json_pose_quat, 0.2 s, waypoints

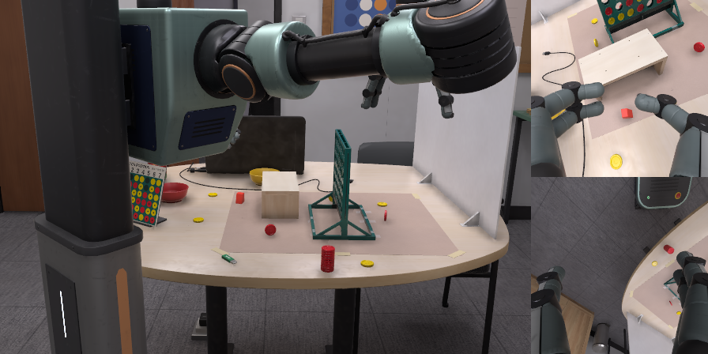R 305 -365 432, 0 0 -100, 0 100 0, 126, tips 0 -75 146, 12 74 147, -12 74 147. L 592 381 196, 42 -65 -63, -91 -34 -25, 32, tips 0 25 129, 12 -24 130, -12 -24 130. Base. Camera -533 -831 570, 69 66 -28, 69 -72 0
{"right": {"position": [0.305, -0.365, 0.432], "rotation": [0.001, 0.000, -1.000, 0.000], "gripper": 0.126, "thumb": [0.000, -0.075, 0.146], "index": [0.012, 0.074, 0.147], "middle": [-0.012, 0.074, 0.147]}, "left": {"position": [0.592, 0.381, 0.196], "rotation": [0.142, 0.713, -0.555, 0.404], "gripper": 0.032, "thumb": [0.000, 0.025, 0.129], "index": [0.012, -0.024, 0.130], "middle": [-0.012, -0.024, 0.130]}, "base": [0.000, 0.000, 0.000]}

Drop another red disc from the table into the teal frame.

{"right": {"position": [0.305, -0.365, 0.431]}, "left": {"position": [0.562, 0.425, 0.180], "rotation": [0.125, 0.727, -0.577, 0.351], "thumb": [0.000, 0.026, 0.129], "index": [0.012, -0.023, 0.130]}}
